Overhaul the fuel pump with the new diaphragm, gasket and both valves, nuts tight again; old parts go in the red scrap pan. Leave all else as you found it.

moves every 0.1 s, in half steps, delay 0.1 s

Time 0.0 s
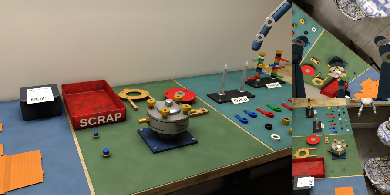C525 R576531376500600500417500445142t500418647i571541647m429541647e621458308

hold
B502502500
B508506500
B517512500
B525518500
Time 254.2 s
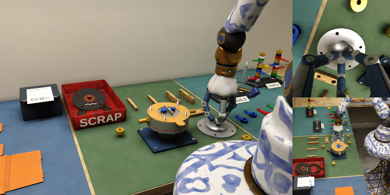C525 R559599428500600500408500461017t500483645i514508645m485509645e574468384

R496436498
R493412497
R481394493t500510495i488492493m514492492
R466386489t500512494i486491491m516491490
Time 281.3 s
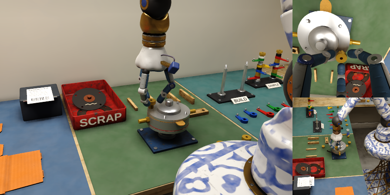C525 R505577415500600500403500476030t500477646i520512646m480511647e544458370

R502500499500382500500
R502500499500382500500
R500500500500384500500
R500498500500384500500
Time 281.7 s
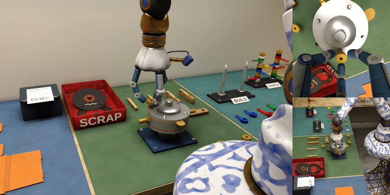C525 R506577415500600500447500415030t500477646i520512646m480511647e548459372

R500498500500382500500
R500500500500384500500
R500502500498384501500
R500502500498390501500e545520535
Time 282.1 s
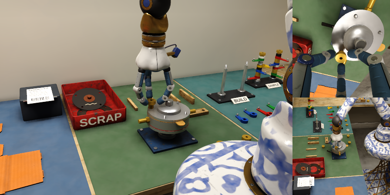C525 R505577415500600500532500405030t500477646i520512646m480511647e553461376

R501502502501430502500
R501500502
hold
hold
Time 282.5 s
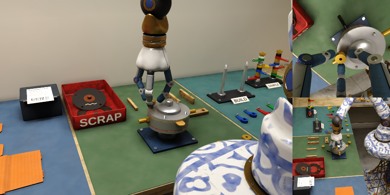C525 R506577415499600500575501434030t500477646i520512646m480511647e559463381

hold
hold
hold
R500502500
hold
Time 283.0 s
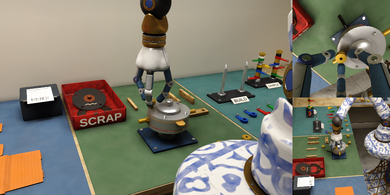C525 R505577415499600500575501434030t500477646i520512646m480511647e559463381

hold
hold
R500500500500504500500t500504500i496498500m504497500
R500502500500508500500
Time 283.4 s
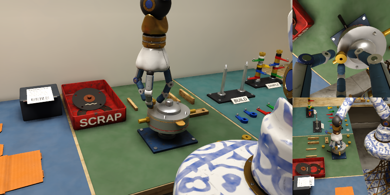C525 R505578415499600500574501433029t500478646i520512646m481511647e559463381

R499502498500510500500i496498500m505497500
R502500499500512500500t500504501i496498500m504498500
R502500499500516500500t500502499i497498498m504498498
R500500500499526498500t500506497i491495496m510494495
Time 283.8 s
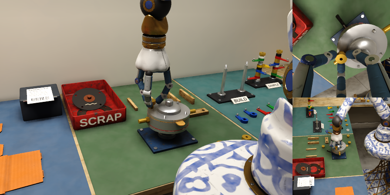C525 R505578415499600500567501426022t500481647i517509647m484509647e558463380

R500500500499560498500t500511494i486492492m515491491
R500500500500596500500t500510496i488494494m512492493
R500498500500614500500t500509495i488494493m513492492
R500498500500618500500t500511495i486493493m514491492
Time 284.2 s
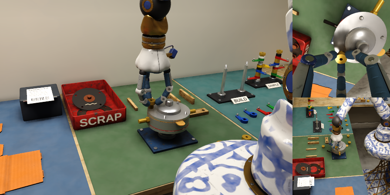C525 R505578415499600500522500402019t500482646i516508646m485508646e555462378

R500498500500618500500t500513494i484492491m516490490
R502498499502620499500t500513494i484491491m517490490
R502498499502618499500
R500498500500618500500m518490489
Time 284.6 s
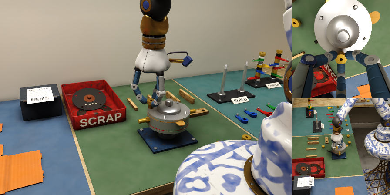C525 R505578415500600501438500422019t500482646i515509645m485508646e549459374

R502498499498620501500
R502498499500618500500
R502498499499618498500
R502498499499618498500
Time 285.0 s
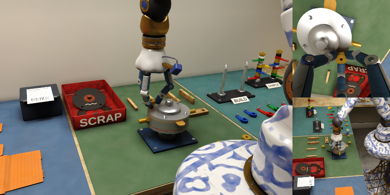C525 R505578415500600501400500499019t500482645i515509645m485509646e544458370

R502498499500618500500
R502498499500618500500
R502498499500618500500m517488490
R499498498500618500500
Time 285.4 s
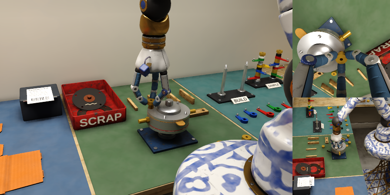C525 R506578415500600500445500584019t500483645i515509646m486509646e537458366

R499498498500618500500
R500498500500618500500
R500498500500618500500
R501498497500618500500
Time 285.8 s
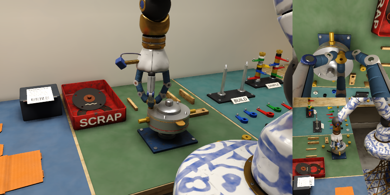C525 R506578415500600500520500598019t500482646i515509646m485508646e533458364

R499498498500618500500
R500498500500618500500
R500498500500618500500
R500498500500620500500
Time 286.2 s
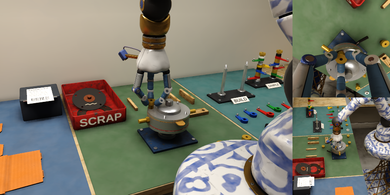C525 R506578415500600500589500546019t500482646i515509646m485508646e528459361

R500498500502618499500
R500498500501618497500
R500498500500618500500
R500498500500618500500
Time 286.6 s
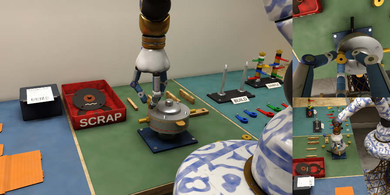C525 R506578415501600500592500460019t500482646i515509646m485508646e522460357

R500498500500620500500
R500498500500610500500e461518477
R500498500500570500500
hold
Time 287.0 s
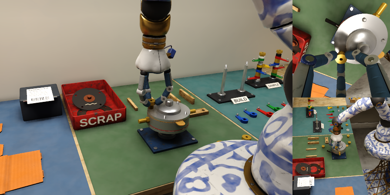C525 R506578415500600501531501405019t500482646i515509646m485508646e514464352

hold
Rt500508496i489495495m511493493
hold
hold
Rt500509496
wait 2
R501496502500496500500t500504498i495497497m506496497
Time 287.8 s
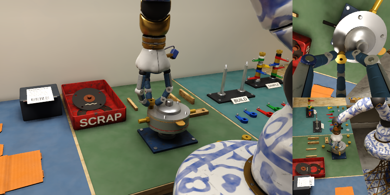C525 R506578415500600501530500404019t500482646i515509646m485508646e514464352

R501494502500488500500t500499500i500499500m501500500
R500494500500472500500i501500500m499500500
R502496499500454500500t500498500i501500500m499501500
R502496499500426500500t500498500i502501500m499501499
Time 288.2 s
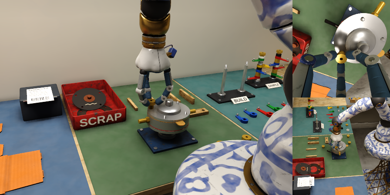C525 R506578415500600501540500408022t500481646i516510646m483509647e515463352

R500496500500398500500t500498500m499501500
R500498500500386500500
R500498500500382500500i502501500m498501500
R502500499500382500500t500499500m498502500
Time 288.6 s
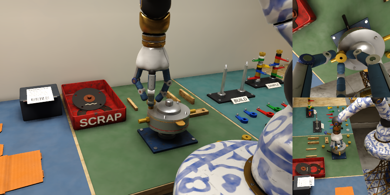C525 R506577415500600501593500464026t500479646i518511646m482510647e522460356

R500500500500382500500
R500500500500382500500t500498501i501500500
R500498500500384500500
R500498500498384501500i501500500
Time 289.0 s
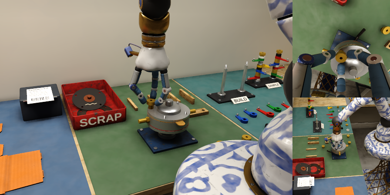C525 R506577415501600501592499540029t500478646i519512646m480511646e526459358

R500500500498384501500
R500500500500382500500
R502500499500384500500
R500500500500382500500
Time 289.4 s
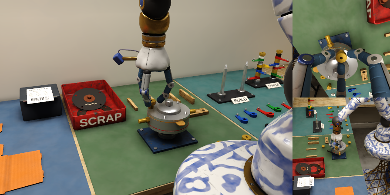C525 R506577415500600501517499599031t500476647i520512646m480512647e533458362

R501500502498382501500
R500498500498382501500
R500498500500384500500
R500500500500384500500
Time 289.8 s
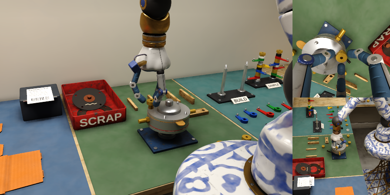C525 R506577415500600500434499576031t500476647i520512646m480512647e538457365

R500500500500384500500
R500500500500384500500
R502500499500382500500
R500500500500382500500
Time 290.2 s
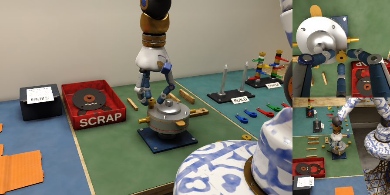C525 R506577415500600500400500498031t500476647i520512646m480512647e543458369

R500500500500382500500
R500500500500384500500
R500500500500382500500
R500500500500384500500
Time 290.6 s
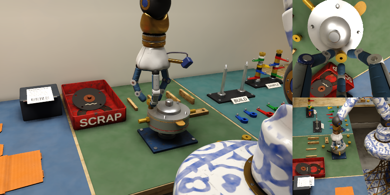C525 R506577415500600500430500429031t500476647i520512646m480512647e547458371

R500498500500384500500
R500498500500384500500
R500500500500384500500
R502502499500382500500
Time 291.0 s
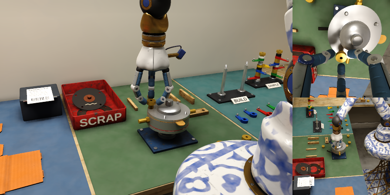C525 R505577415500600500510500401031t500476647i520512646m480512647e552460375

R502502499500390500500e537518528
R500502500500432500500
R501500502498476501500
hold
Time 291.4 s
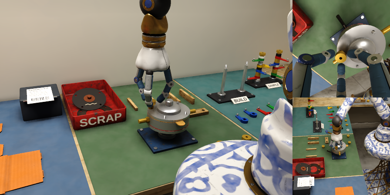C525 R506577415500600500575500434031t500476647i520512646m480512647e559463380

R500500500
hold
hold
hold
R500502500
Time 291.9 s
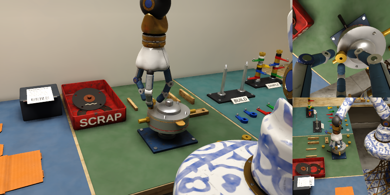C525 R505577415499600500575500434031t500476647i520512646m480512647e559463380

hold
hold
hold
R499500498502504499500t500505500i496498500m504498500e504502502
R499502498502508499500e506504506
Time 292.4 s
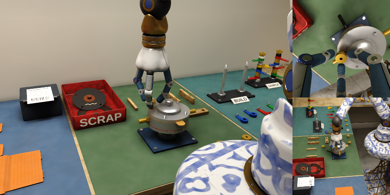C525 R505578415500600500575500434031t500476647i520511646m480512647e559464381

R500502500500512500500t500506500i496498500m504497500e506504506
R501500502500514500500t500504500i496498500m504498500
R500500500500516500500t500505497i494497497m506496497
R500500500500524500500t500512494i486492492m515491491
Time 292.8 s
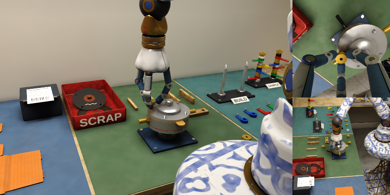C525 R505578415500600500568500427022t500481647i516509647m484510647e559464381

R502500499500560500500t500517490i479488486m521487486
R502498499500596500500t500512494i486492492m514491492
R500498500500614500500t500513494i485491492m516490491
R500498500500618500500t500515492i483490490m518490489
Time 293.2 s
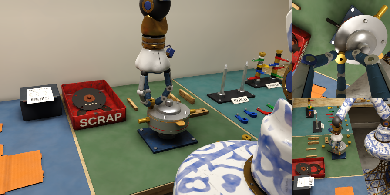C525 R505578415500600500533500406019t500482646i515508645m485508646e556462379

R500498500500620500500t500517491i480489488m520488487
R500498500500620500500t500518491i479489487m521487486
R502498499500618500500
R502498499500618500500i479488487
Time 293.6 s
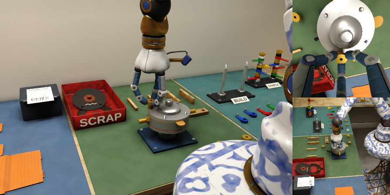C525 R505578415499600500438500422018t500483646i515509645m485509646e549459374

R500498500499620498500
R500498500499618498500
R500498500500618500500
R502498499500618500500
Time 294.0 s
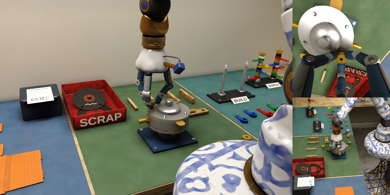C525 R505578415500600500401500488018t500483646i515509645m485509646e544459371

R502498499500618500500
R500498500500618500500
R500498500500618500500
R500498500500620500500
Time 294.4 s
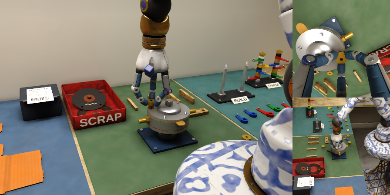C525 R506578415499600500428499569018t500483646i515509645m485509646e539458367

R500498500500620500500
R500498500500618500500
R500498500500618500500
R500498500500618500500
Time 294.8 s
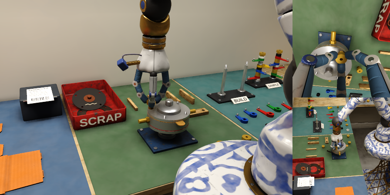C525 R506578415500600500520500598018t500483646i515509645m485509646e533458363

R500498500499618498500
R500498500499618498500
R500498500502618499500
R500498500502618499500
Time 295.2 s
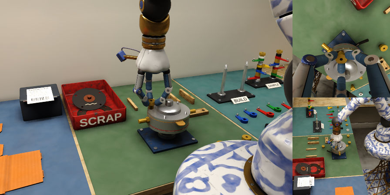C525 R506578415500600500588500547018t500483646i515508645m485509646e528459360

R500498500500620500500
R500498500500620500500
R502498499502618499500
R500498500502618499500t500515492i481491489m517487488
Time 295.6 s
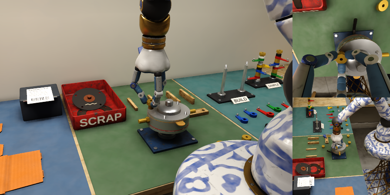C525 R506578415500600500592500460018t500483646i516508645m486510646e522460356

R500498500500620500500t500512495i484494492m513488492
R502498499500610500500i483496492m511486492e455520475
R500498500500570500500t500512494i482498492m510484491
Rt500514493i481498491m511483490
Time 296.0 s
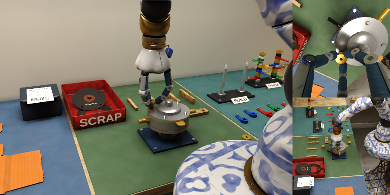C525 R506578415500600501534501406019t500483646i517505645m488512645e514464352

R503498501499504498500t500515492i478497489m513482489
R500500500500498500500t500516492i477497488m514481488
hold
Ri478497489
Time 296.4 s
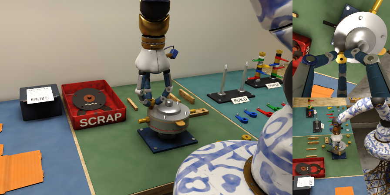C525 R505578415500600501530501405017t500484646i516505645m488510645e514464352

R500498500
hold
R500492500t500508496i488497494m509491494
R500480500t500501499i499499499m502499499e495498484
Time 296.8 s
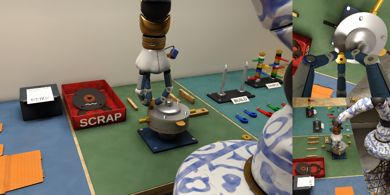C525 R506578415500600501531501405018t500483646i515507645m485509645e514463352

R500464500t500500499i500500499m500500499e492496474
R501450497t500498500i502500500m499501500e496492469
R512452500500482500500t500491502i508505502m492505502e511486476
R534462497500446500500t500491502i508505502m492504502
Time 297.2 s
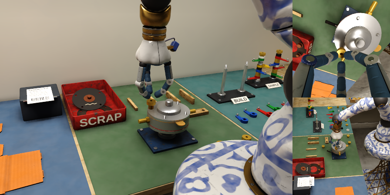C525 R506570415500600501532501405018t500483645i515507645m485509645e514461346

R562478493500414500500t500493501i506505502
R587494491499394498500m496502501
R601508489499386498500
R602518488500384500500t500499500i501501500
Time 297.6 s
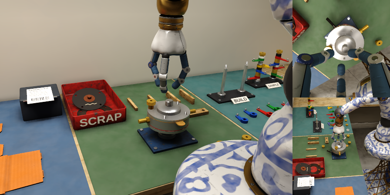C525 R521566414500600501584500445035t500474647i522512647m478513647e530454349

R604524487500384500500
R602528488502386499500
R599532490502386499500
R598536489499384498500
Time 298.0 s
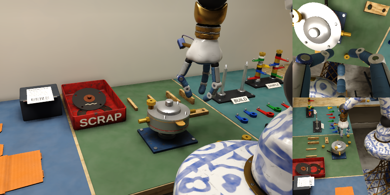C525 R543572411499600501596500527036t500474647i523513647m478513647e542451354

R598540489499382498500
R596546490500384500500
R587552491502386499500
R576558491502384499500
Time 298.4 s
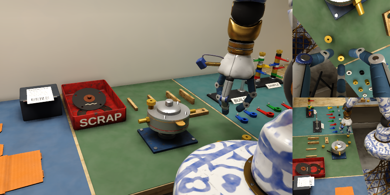C525 R564582409500600500541500591036t500474647i523513647m478513647e552454364

R558556493500388500500
R536548496500394500500
R515532497502420499500
R503514498502460499500
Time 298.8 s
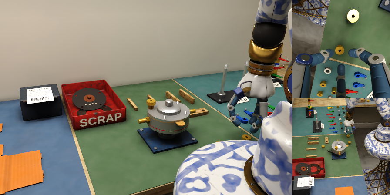C525 R575593408500600500463500593037t500474647i523513647m478513647e562458373

hold
hold
R501516497
R502532496
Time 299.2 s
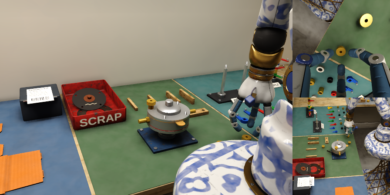C525 R575594407500600501454499589037t500474647i523513647m478513647e563459374

R501534497
R500528500
R500516500
R500504500
